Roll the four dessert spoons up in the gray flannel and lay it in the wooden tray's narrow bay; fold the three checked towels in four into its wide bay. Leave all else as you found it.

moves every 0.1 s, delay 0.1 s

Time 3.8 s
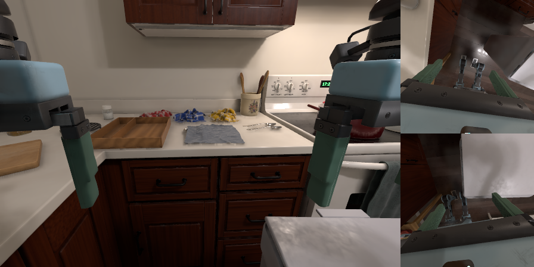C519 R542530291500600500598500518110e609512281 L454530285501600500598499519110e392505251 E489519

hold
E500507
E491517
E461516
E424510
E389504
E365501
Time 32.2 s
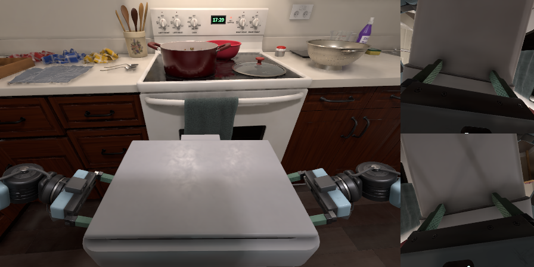C535 R552604320407537500500500400110e633557253 L444604319593538501499500600110e363557253 E500535

B500490500
B500489500
B501489500
B501490500
B500491500
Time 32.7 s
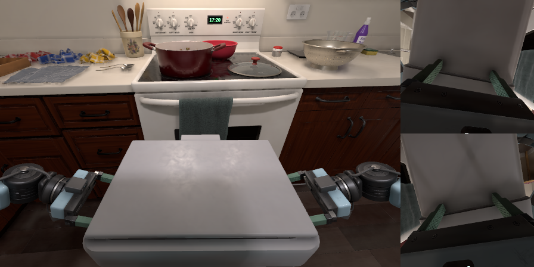C535 R552604320407537500500500400110e632557254 L444604319593538501499500600110e363557253 E500535

B500491500
B500491500
B500492500
B500493500
B500494500
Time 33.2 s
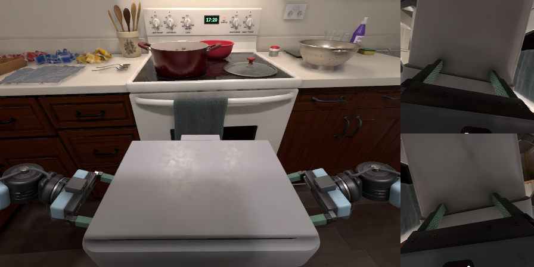C535 R552604320407537499500500400110e633557253 L444604319593538501499500600110e363557253 E500535

B500495500
B500496500
B500497500
B500498500
hold
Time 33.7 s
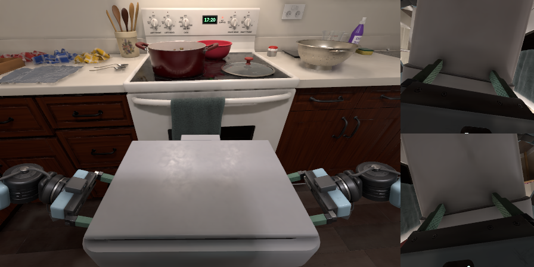C535 R552604320407537500500500400110e632557253 L444604319593538501499500600110e363557253 E500535

hold
R497500498 L508499498
R506498498501499501500 L499498498500501499500
R516494499502497498500 L489493498502504501500
R521486500504495496500 L481486499504506504500
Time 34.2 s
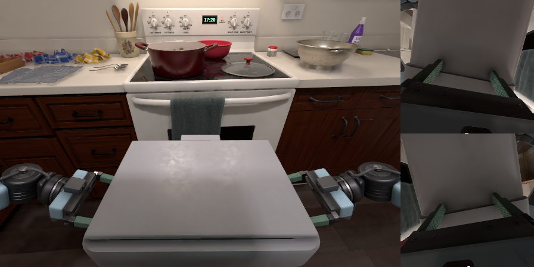C535 R555603319407538498503501400110e633557252 L442602318593537499501499600110e362557252 E500535

R516478499506491494500 L483479498506509506500
R510475498507489493500 L489475497507511507500
R508473498508488492500 L492472498508512508500
R508473498508488492500 L493472499508512508500
R507473498508489492500e498483506 L493473498508512508500e503483507
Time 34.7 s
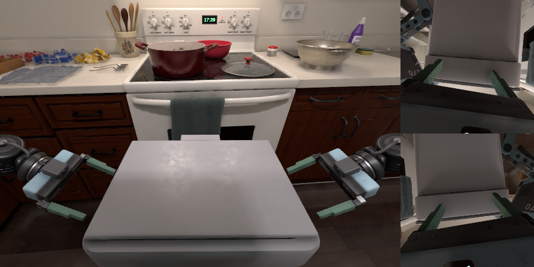C535 R561589318415551486524513404110e633550254 L435588317585551487522487597110e362550253 E500535

R507474498508489492500 L493475497507512508500
R507476496508488492500 L493476497508512508500
R507480495508488492500 L493479496508512508500
R506482494508488492500 L494483494508511508500
R505485492508488492500 L495485492508512508500
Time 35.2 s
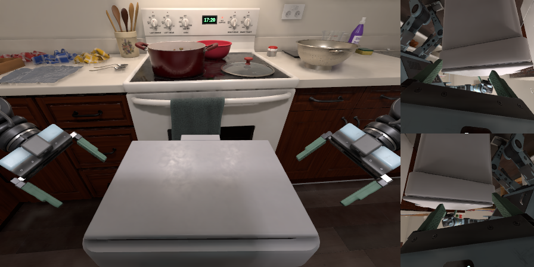C535 R565577316427564478544521413110e632544256 L432577315574564479544479587110e363543256 E500535

R504489490507488492500 L496488491507512508500
R504490490507488493500 L496490490507512508500
R504491490508489493500 L496492489508512508500
R504492488508489492500 L496492489508512508500
R505492488508488492500 L496491490508512508500
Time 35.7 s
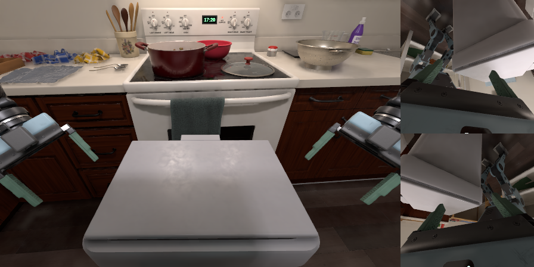C535 R567571310444579474568525431110e632538256 L429571310555579474568475569110e364538256 E500535

R505492489508488492500 L496492490508512508500
R505492490508488492500 L496492490508511508500
R504492490508488492500e500490497 L496492490507511508500e501490498
R504491490508489492500 L496491490507512508500e501489499
R505491490507489492500 L496491491508512508500
